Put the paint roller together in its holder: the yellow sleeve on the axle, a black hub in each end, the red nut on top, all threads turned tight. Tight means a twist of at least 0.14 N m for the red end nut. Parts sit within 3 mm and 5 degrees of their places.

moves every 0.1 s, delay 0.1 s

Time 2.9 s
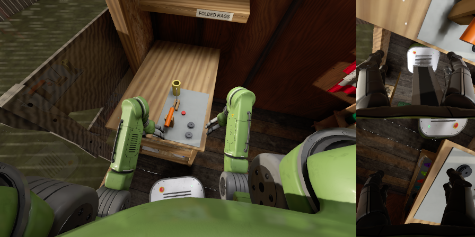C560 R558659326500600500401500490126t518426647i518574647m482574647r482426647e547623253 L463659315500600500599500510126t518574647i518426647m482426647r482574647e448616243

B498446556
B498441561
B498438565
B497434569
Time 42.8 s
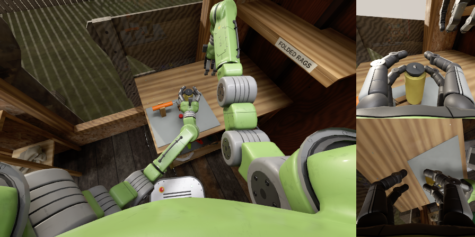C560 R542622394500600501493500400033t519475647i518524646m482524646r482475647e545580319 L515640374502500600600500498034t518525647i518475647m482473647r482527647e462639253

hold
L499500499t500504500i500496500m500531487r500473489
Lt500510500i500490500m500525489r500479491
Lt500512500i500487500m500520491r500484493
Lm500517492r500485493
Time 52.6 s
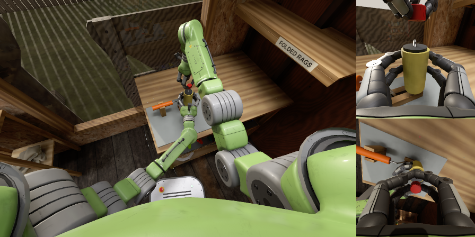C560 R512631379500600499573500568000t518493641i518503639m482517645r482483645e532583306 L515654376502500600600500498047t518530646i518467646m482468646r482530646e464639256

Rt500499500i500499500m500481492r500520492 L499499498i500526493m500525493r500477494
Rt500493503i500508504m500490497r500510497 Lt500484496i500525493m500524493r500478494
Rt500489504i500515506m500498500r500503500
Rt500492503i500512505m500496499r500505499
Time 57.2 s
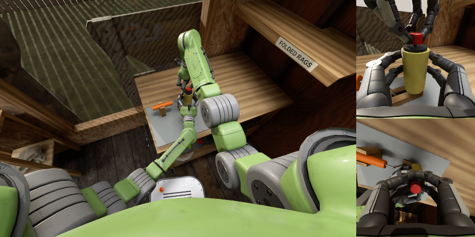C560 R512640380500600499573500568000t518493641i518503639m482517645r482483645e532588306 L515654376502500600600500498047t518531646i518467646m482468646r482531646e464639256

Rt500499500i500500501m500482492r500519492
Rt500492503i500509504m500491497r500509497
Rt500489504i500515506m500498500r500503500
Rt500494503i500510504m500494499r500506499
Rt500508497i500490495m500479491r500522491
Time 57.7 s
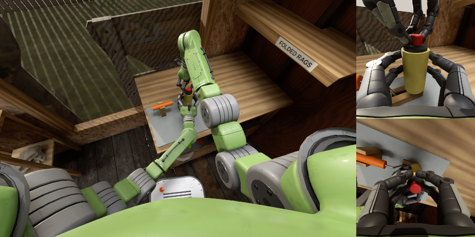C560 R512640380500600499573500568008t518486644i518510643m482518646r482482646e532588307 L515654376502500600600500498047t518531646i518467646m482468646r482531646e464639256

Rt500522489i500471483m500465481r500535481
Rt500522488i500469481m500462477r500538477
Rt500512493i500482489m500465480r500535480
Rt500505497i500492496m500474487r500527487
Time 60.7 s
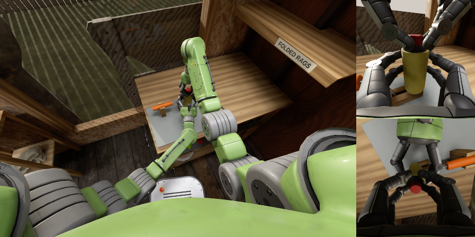C560 R515641372501600500400501502001t518490642i518507642m482517646r482483646e534601301 L515655376502500600600500498047t518531646i518467646m482468646r482531646e464640256

R491499504500563500500t500508495i500487493m500470484r500530484e495499506
R492499506500563500500t500502499i500497499m500479491r500521491e496501509 Le500501500
R494499507501563500500t500495502i500506503m500488496r500512496e496501509
R496499508501563500500t500492503i500511504m500493498r500507498e497501510 Le500499501
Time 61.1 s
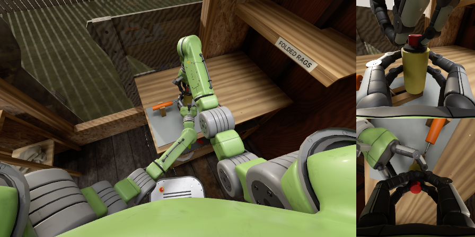C560 R511641374501600499439501579000t518492641i518503640m482517645r482483645e532600303 L515654376502500600600500498047t518531646i518467646m482467646r482531646e464640256

R499500509501563500500t500489503i500514505m500497499r500503499e498504511 Le500498501
R500500508500559500500t500486503i500517504m500504500r500496500
R501500505500538500500t500486502i500516503m500509500r500491500
R500499501501515500500i500512502m500509501r500491501
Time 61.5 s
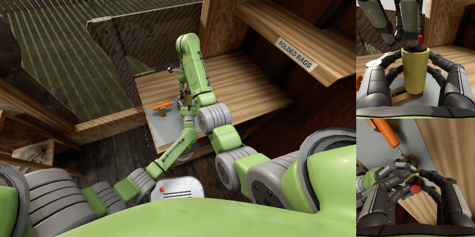C560 R510641378501600499522501597021t518481645i518517645m482519646r482481646e531601307 L515654376502500600600500498047t518531646i518467646m482468646r482531646e464639256

R500499499r500493501
Ri500502500
R500499498500496500500t500500501m500501500r500499500
R500497495500475500500
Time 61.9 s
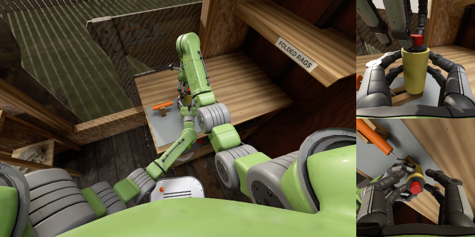C560 R511641378500600500535500594041t518471646i518528647m482527647r482473647e531602308 L515654376502500600600500498047t518531646i518467646m482468646r482531646e464639256

R500496491500452500500t500501500
R500496489500440501500t500501500i500499500
R502498489500438500500t500501500
R504499490500437500500
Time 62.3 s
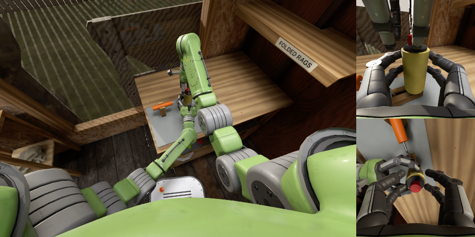C560 R511640376500600500480500598040t518472647i518528646m482527647r482472647e532600305 L515654376502500600600500498047t518531646i518467646m482468646r482531646e464639256

R506500491499437500500e504487491 Le500499501
R508499493499437500500e505485493 Le501500501
R509499495500437500500e505488495
R509500497500438500500e505488496 Le500502500
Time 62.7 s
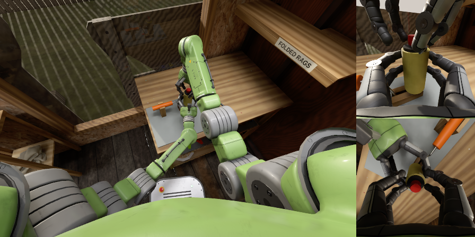C560 R513640373500600500411500546039t518472647i518527646m482527647r482472647e534596301 L515655376502500600600500498047t518531646i518467646m482468646r482531646e464640256

R509499499500438500500
R509499501500437500500
R508498504500437500500e503493504
R507499505500437500500e502498506
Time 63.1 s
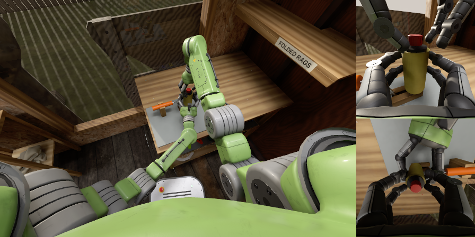C560 R517640373500600500409500459039t518472647i518527646m482527647r482472647e535591299 L515654376502500600600500498047t518531646i518467646m482468646r482531646e464640256

R506500507500437500500e501500508
R504499508500437500500e500501509 Le500500501
R502499508500437500500e499499509
R499499508501438500500e498498509
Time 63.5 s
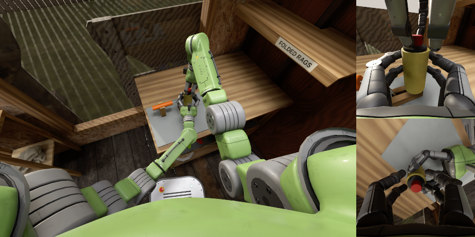C560 R519640376500600499475499403039t518472647i518527646m482527647r482472647e536590302 L515654376502500600600500498047t518531646i518467646m482468646r482531646e464640256

R497499508501437500500e498498508
R495499507500437500500e497501509 Le500500501
R493499506500437501500t500503500i500498500m500498500r500503500e496499509
R491499505500437501500t500504499i500494499m500494499r500506499e496498507
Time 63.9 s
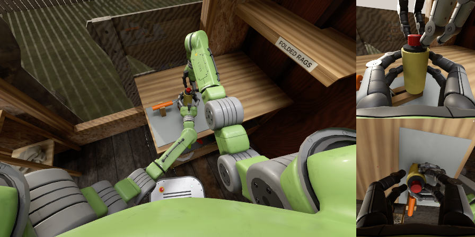C560 R519640379501600499560499420039t518472647i518527646m482527647r482472647e535589305 L515654376502500600600500498047t518531646i518467646m482468646r482531646e464640256

R491499503501437501500t500502500i500498500m500498500r500502500e496499505
R490499500501437500500e495500503
R490499498500438500500t500502500i500499500m500498500r500502500e495499502
R491499496500438500500t500508500i500493500m500495500r500504500e496498500
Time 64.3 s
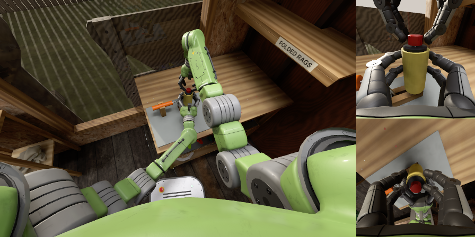C560 R515640381500600500600500497033t518475646i518524646m482524647r482476646e533588307 L515654376502500600600500498047t518531646i518467646m482468646r482531646e464640256

R492499495500441501500t500505500i500491500r500505500e497499499
R495500496500461500500t500505500i500496500m500495500r500504500e498500499
R498499498t500504500i500496500m500495500r500504500
R500499499500498500500m500495500r500504500
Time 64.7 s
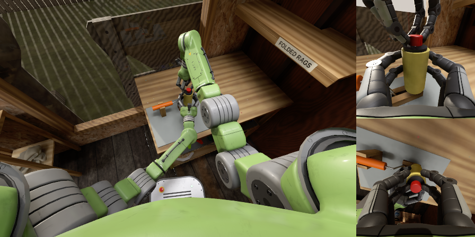C560 R512640380500600500574500567020t518481646i518517646m482520647r482480646e532588306 L515654376502500600600500498047t518531646i518467646m482468646r482531646e464640256

R500499499500504501500t500501500i500499500m500498500r500501500
R503499501500525500500t500504498i500493498m500492497r500508497
R507499502500548500500t500509496i500486494m500484493r500516494
R509499502500560500500t500511495i500483492m500480491r500520492
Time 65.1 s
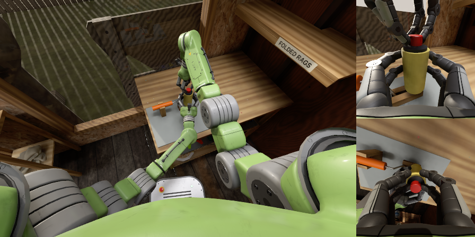C560 R512640380500600499581500558014t518485646i518515646m482518647r482481647e532589307 L515654376502500600600500498047t518531646i518467646m482468646r482531646e464640256

R509499500501563500500
R509499498500563499500t500503499i500495498m500482493r500518493
R509499496500563499500t500497501i500504502m500491497r500508497
R508499494500563499500t500493503i500509504m500497499r500503499
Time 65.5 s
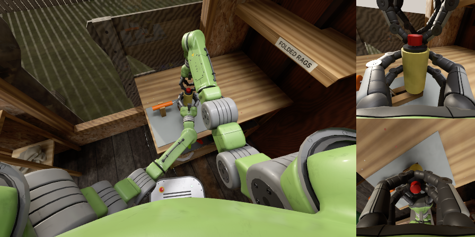C560 R516640381500600500597500475000t518492643i518504641m482517646r482482646e534594308 L515654376502500600600500498047t518530646i518467646m482467646r482531646e464640256

R506499492500563500500t500494502
R504499490500563500500t500499500i500501500m500490497r500509497
R503500489500563500500t500507497i500490496m500483494r500516494e502504493 Le501499501
R501499489500562499500t500512495i500483492m500477490r500522490e501498493 Li500523495m500522494r500480495
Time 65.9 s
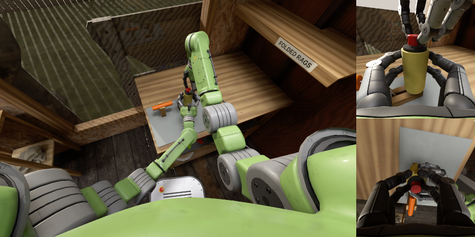C560 R519640378500600500541500409009t518486645i518512645m482518646r482482646e535600306 L515654376502500600600500498047t518530646i518467646m482467646r482531646e464640256

R498499489500562500500m500476490r500523490e500498494
R496499490500563500500t500504498i500495497m500481492r500518492e499498494 Le501499501
R494499491500563500500t500497501i500505502m500491497r500508497e499499496 L500499499
R493499492500563500500t500493503i500510504m500497499r500503499e497499498
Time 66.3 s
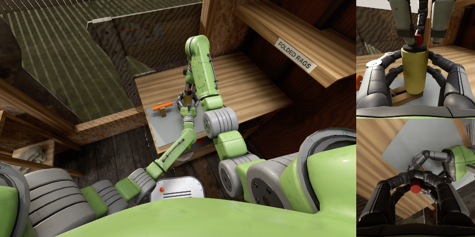C560 R519641375500600500454500411000t518492643i518504641m482517646r482482646e536601302 L515655376502500600600500498047t518530646i518467647m482467646r482531646e464640256

R492499494500563500500e497499499
R491499496500563500500t500500501i500499500m500490497r500510497e496498501
R490499497500563500500t500508497i500489495m500482493r500517494e496498503
R490499500500563500500t500511495i500485493m500478491r500521492e495500505 Lt500485496i500522494m500521494r500481495
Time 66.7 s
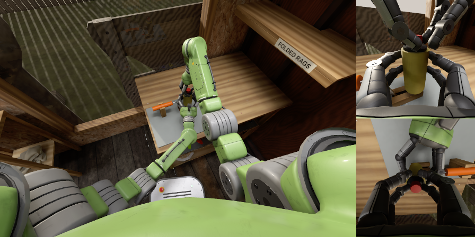C560 R516641372500600500402500480009t518486646i518512645m482518646r482482646e535601301 L515655376502500600600500498047t518530646i518467647m482467646r482531646e464640256

R491499502500563500500t500507497i500491496m500480492r500519493e495500506
R492499504500563500500t500493503i500511505m500497500r500503501e496499507
R493498505500563500500e496499507
R495499507500563500500m500496500r500504500e496501509 Le500501500
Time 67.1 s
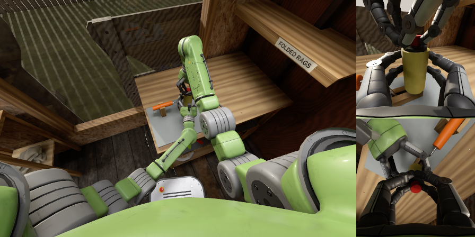C560 R512641373500600499423501564000t518491644i518505642m482518647r482482646e533600302 L515654376502500600600500498047t518530646i518467647m482467646r482531646e464640256

R496499508501563500500t500494501i500507501m500498499r500502499e497504510 Le500499501
R499499509501563500500t500490500i500510500m500504499r500496499
R501500508501559500500t500488500i500512500m500509499r500491499
R501500504500538500500m500510499r500490499
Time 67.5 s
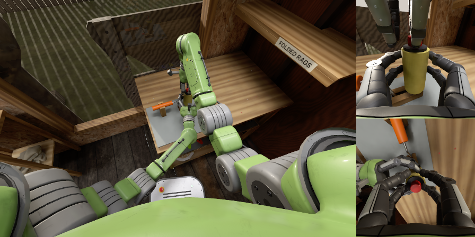C560 R510640377500600499502501600020t518481646i518517646m482519647r482480647e531600306 L515654376502500600600500498047t518530646i518467647m482467646r482531646e464640256

R500499500500515500500m500507499
Rm500502500r500498500
Ri500501500
hold
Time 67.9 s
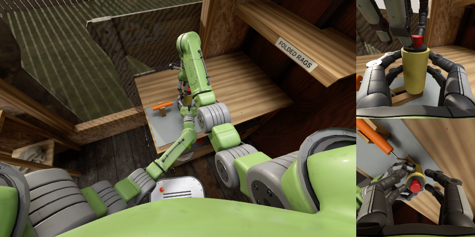C560 R511640378500600499536501593038t518473646i518527646m482528646r482471646e531602308 L515654376502500600600500498047t518530646i518467647m482467646r482531646e464640256

hold
R499500499
hold
R499499498
hold
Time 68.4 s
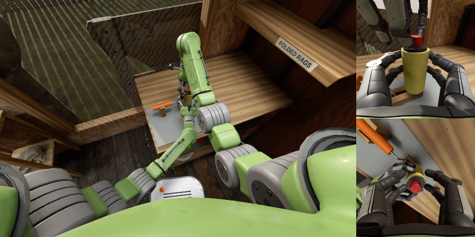C560 R511640378500600499535500594038t518473646i518527646m482528646r482472647e531602308 L515654376502500600600500498047t518530646i518467647m482467646r482531646e464640256

hold
hold
R499499495500476500500
R499499491500451500500
R501499489500438500500
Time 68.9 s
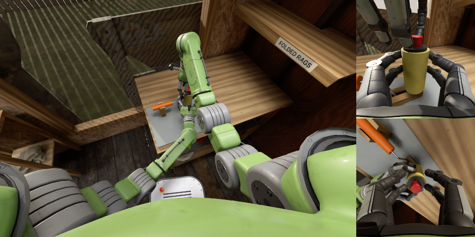C560 R510640378500600500524500597038t518473646i518527646m482528646r482472647e531602307 L515654376502500600600500498047t518530646i518467647m482467646r482531646e464640256

R503499489500437500500
R505499490500437500500e504488489 Le500499501
R506499491500437500500
R507499493500437500500
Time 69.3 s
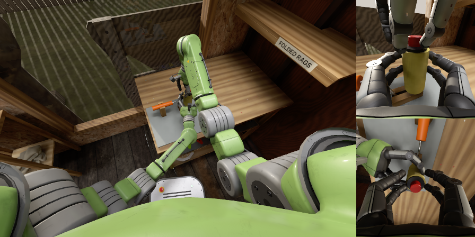C560 R511640374500600500440500580039t518473646i518527646m482528646r482472647e532599302 L515654376502500600600500498047t518530646i518467647m482467646r482531646e464640256

R508500495499437500500
R509499498499438500500
R510499499500438500500
R509500501500438500500
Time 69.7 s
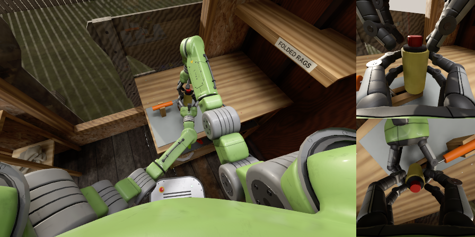C560 R515641372500600499400500503039t518473646i518527646m482528646r482472647e534594300 L515654376502500600600500498047t518530646i518467647m482467646r482531646e464640256

R508500503500437500500
R507499505500437500500e502493506
R506499507500437500500e501498508
R504499508500438500500e500500509
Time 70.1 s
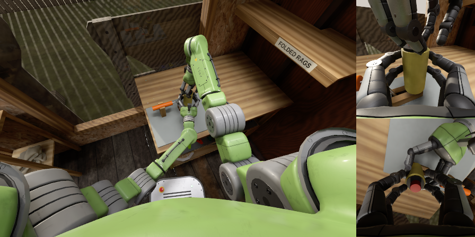C560 R518641374500600499436500424039t518473646i518527646m482528646r482472647e536590300 L515654376502500600600500498047t518530646i518467647m482467646r482531646e464640256

R501498508500438500500e499498509
R499499508500437500500e498499509 Le500499501
R497499508501437501500e498500510
R495499507501437501500e497501509 Le500499501
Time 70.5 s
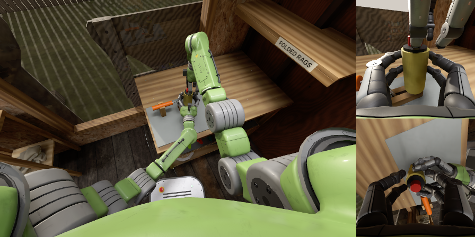C560 R519640377501600499519499402039t518473646i518527646m482528646r482472647e536589303 L515654376502500600600500498047t518530646i518467647m482467646r482531646e464640256

R494499506501437500500t500502500i500498500m500498500r500503500e496498508
R492499505500437500500t500504499i500494499m500494499r500507499e495498507
R491499503500437500500t500502500i500498500m500498500r500502500e495499506
R490499501500438501500t500505499i500493498m500493498r500507498e496499504
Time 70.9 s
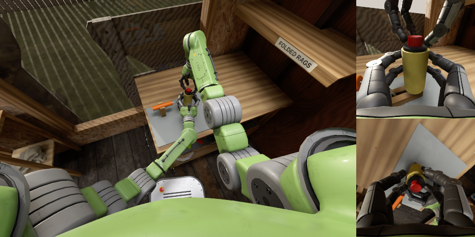C560 R517640381501600499589499454035t518474646i518525646m482526646r482475646e534589306 L515654376502500600600500498047t518530646i518467647m482467646r482531646e464640256

R490499498500437501500t500511497i500485495m500485495r500515495e496500502
R490499496500437501500t500503501i500497501m500497501r500504501e496498499
R491499495500441500500t500501501i500500502m500504502r500496502e497498498
R495498496501463500500t500500502i500501503
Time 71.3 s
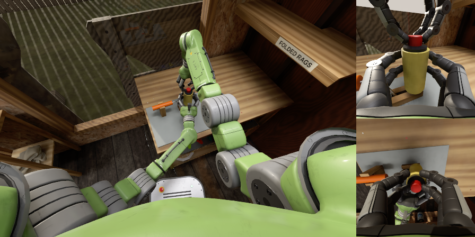C560 R513640380500600499591500541016t518483645i518515644m482520645r482482645e533589307 L515654376502500600600500498047t518530646i518467647m482467646r482531646e464640256

R498500497500485500500t500504500i500498501
Rt500504500
R501500499500504500500t500508497i500487495m500485495r500515495
R504499501500525500500t500501500i500499500m500498500r500502500
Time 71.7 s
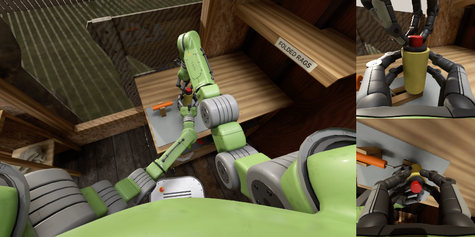C560 R512641380500600499572500569016t518484646i518516647m482523647r482478647e532588306 L515654376502500600600500498047t518530646i518467647m482467646r482531646e464640256

R507499502500548500500r500504501
R508499502500561500500t500505499i500493498m500489497r500511497
R509499500501563500500t500515493i500477489m500475490r500524489
R510499498501563499500t500518491i500473485m500471486r500527486
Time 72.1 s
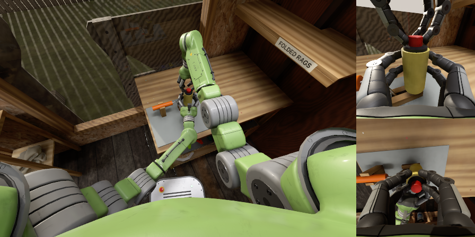C560 R514641381500600499598500520009t518487646i518512646m482520646r482483647e533591307 L515654376502500600600500498047t518530646i518467647m482467646r482531646e464640256

R509499496500563499500t500493503i500510504m500496501r500502501
R508499494500563500500m500496501
R507498492500563500500t500492503i500512504m500495501
R505500490500562500500m500494500
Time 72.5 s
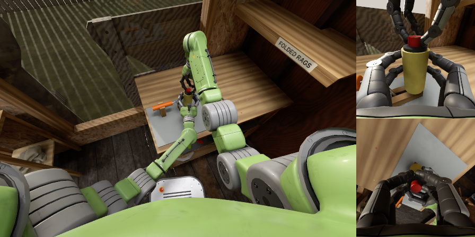C560 R518640380500600500576500435005t518488645i518509645m482519647r482482647e535597307 L515654376502500600600500498047t518530646i518467647m482467646r482531646e464640256

R503500490500562500500t500499500i500502500m500493499r500505499e502506496
R500500490499563499500m500493498r500506498e501499493 Le501498501
R498500489499563499500m500492498r500507498e500497494
R496500489500563500500m500492497e499499493 Le500501501
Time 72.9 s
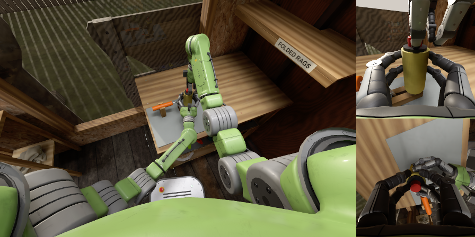C560 R519641376500600500497500400015t518484646i518515646m482518648r482481648e536601304 L515655376502500600600500498047t518530646i518467647m482467646r482531646e464640256

R495499491500562500500m500492497r500508497e499499494
R493500492500563500500m500491497r500509497e498500497
R492500494500563500500r500510497e497500498
R490499495500563500500e496499500
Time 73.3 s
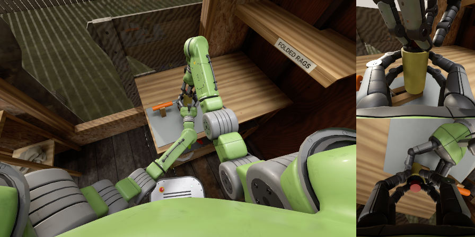C560 R518641373500600500420500439014t518485646i518515646m482517648r482481648e535601301 L515655376502500600600500498047t518530646i518467647m482467646r482531646e464640256

R490499497500563500500m500490496r500511496e495499502
R490499500500563500500e495500505
R490500502500563500500m500489496r500512496e495500506
R491499504500563500500m500489496r500513496e495499507
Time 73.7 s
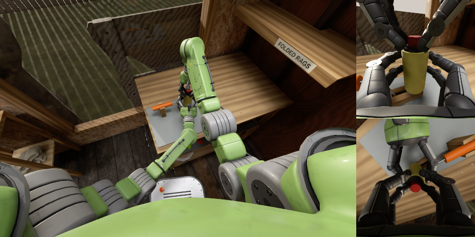C560 R514641372500600500403500524014t518485646i518515646m482517647r482482647e533601301 L515655376502500600600500498047t518530646i518467647m482467646r482531646e464640256

R492499505500563500500e496498507
R494499506500563500500m500488495r500514495e496501510 Le500500501
R496499508500563500500t500497500i500504500m500491495r500510495e497502510
R498499508501563500500t500491500i500509500m500498496r500504496
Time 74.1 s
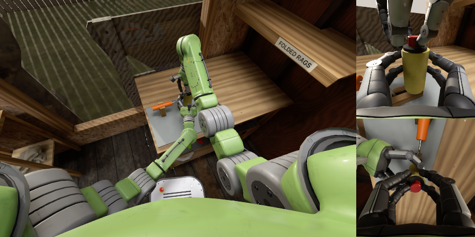C560 R511640375501600499459501591014t518485646i518515646m482517647r482482647e532599304 L515654376502500600600500498047t518530646i518467647m482467646r482531646e464640256

R500499508501559500500t500488500i500512500m500502496r500499496
R501499505501538500500t500491500m500503497r500497497
Rt500496500m500504499r500496499
Rm500504500r500495500
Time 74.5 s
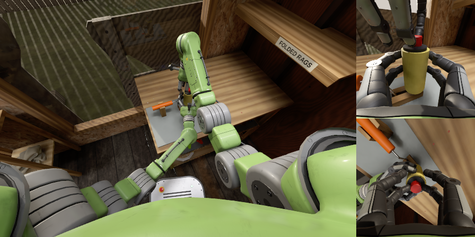C560 R511640378500600499534500594036t518474646i518525646m482521644r482480644e531601308 L515654376502500600600500498047t518530646i518467647m482467646r482531646e464640256

R500499498500500500500m500505502r500494502
Rm500504502r500495502
Rm500503502r500496502
R500499498500496500500
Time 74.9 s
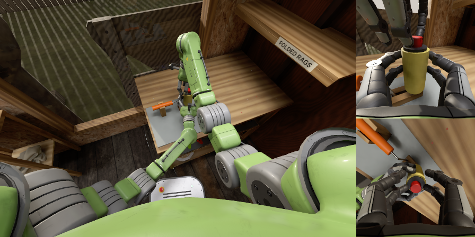C560 R511640378500600500536500593039t518473646i518527646m482526645r482475645e531602308 L515654376502500600600500498047t518530646i518467647m482467646r482531646e464640256

R503499495500477500500m500501501r500499501
R506499492500455500500
R510499494500444500500
R512498498500442500500
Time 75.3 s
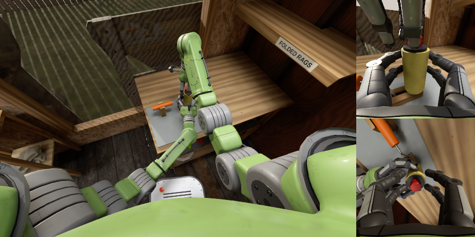C560 R512640377500600500505500600039t518473646i518527646m482528647r482473646e532601306 L515654376502500600600500498047t518530646i518467647m482467646r482531646e464640256

R512499504500441500500e506486501
R509499508500441500500e504483504 Le501496502
R504499510500441500500e501482507 Le501499501
R499500509500442500500t500502500i500498500m500497500r500502500
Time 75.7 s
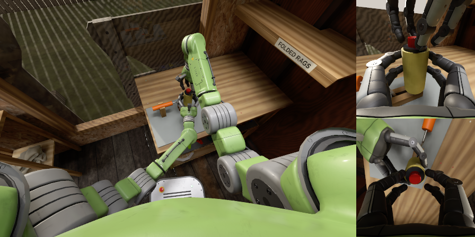C560 R516641378500600500429500571039t518473646i518527646m482528647r482473647e534597306 L515655376502500600600500498047t518530646i518467647m482467646r482531646e464640256

R494498506500442500500t500504499i500494499m500493499r500506499
R491498501500442500500t500502500i500498500m500498500r500502500
R490499497500442501500t500505499i500493499m500493498r500507498
R491498496500441501500t500501501i500499501m500498501r500502501
